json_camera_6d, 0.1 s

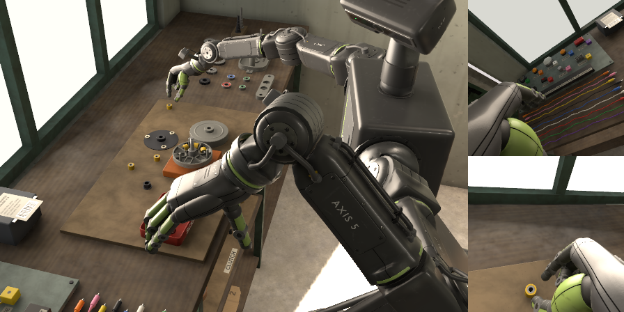R -204 -203 1820, -32 89 32, -65 -45 61, 13, tips 15 27 124, 15 66 125, 7 44 74, -10 40 66, -21 39 59. L -44 109 726, -1 81 59, 99 8 -9, 96, tips 15 12 123, 21 -106 124, 4 -106 125, -13 -107 122, -28 -104 102. Base. Camera 976, 1 -81 -59
{"right": {"position": [-0.204, -0.203, 1.820], "rotation": [-0.686, 0.012, -0.727, -0.653, -0.450, 0.609], "gripper": 0.013, "thumb": [0.015, 0.027, 0.124], "index": [0.015, 0.066, 0.125], "middle": [0.007, 0.044, 0.074], "ring": [-0.010, 0.040, 0.066], "little": [-0.021, 0.039, 0.059]}, "left": {"position": [-0.044, 0.109, 0.726], "rotation": [0.121, -0.588, 0.800, 0.993, 0.080, -0.091], "gripper": 0.096, "thumb": [0.015, 0.012, 0.123], "index": [0.021, -0.106, 0.124], "middle": [0.004, -0.106, 0.125], "ring": [-0.013, -0.107, 0.122], "little": [-0.028, -0.104, 0.102]}, "base": [0.000, 0.000, 0.000]}

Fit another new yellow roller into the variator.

{"right": {"position": [-0.205, -0.198, 1.822], "rotation": [-0.686, 0.014, -0.727, -0.654, -0.449, 0.608], "gripper": 0.013, "thumb": [0.015, 0.027, 0.124], "index": [0.015, 0.066, 0.125], "middle": [0.007, 0.044, 0.075], "ring": [-0.010, 0.040, 0.065], "little": [-0.021, 0.039, 0.059]}, "left": {"position": [-0.044, 0.109, 0.726], "rotation": [0.121, -0.589, 0.799, 0.993, 0.079, -0.091], "gripper": 0.096, "thumb": [0.015, 0.012, 0.123], "index": [0.021, -0.106, 0.124], "middle": [0.004, -0.106, 0.125], "ring": [-0.013, -0.107, 0.122], "little": [-0.028, -0.104, 0.102]}, "base": [0.000, 0.000, 0.000]}
